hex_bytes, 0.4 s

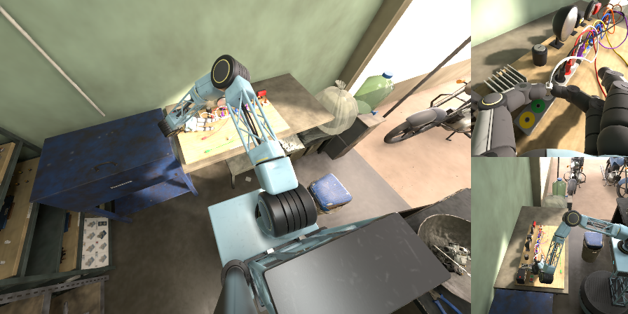R -231 790 778, 49 49 72, 84 -4 -54, 6, tips 0 -17 157, 30 93 176, 0 12 160, -30 94 177. Camera 853, 0 86 51, 100 0 0

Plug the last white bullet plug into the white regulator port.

7FC7F7806800800800FF48008397DE8008008008007A67B5800800800
